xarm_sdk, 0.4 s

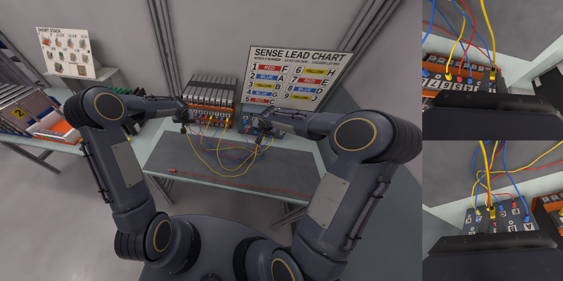R 616 -148 159, 47 -11 -88, 22 98 0, 12. L 611 275 156, 47 11 -88, -23 97 0, 12. Base. Camera 49 16 718, 63 13 -77, 20 -98 0
right.set_servo_cartesian([615.6, -147.9, 159.4, -179.7, 28.8, 167.3])
right.set_gripper_position(91)
left.set_servo_cartesian([611.1, 275.2, 156.3, 179.9, 28.9, -166.9])
left.set_gripper_position(91)
base.move(0.0, 0.0, 0.0)

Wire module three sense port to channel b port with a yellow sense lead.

right.set_servo_cartesian([675.9, -113.0, 138.4, -180.3, 29.1, 179.7])
right.set_gripper_position(0)
left.set_servo_cartesian([670.9, 261.0, 135.5, 179.8, 29.3, -179.4])
left.set_gripper_position(0)
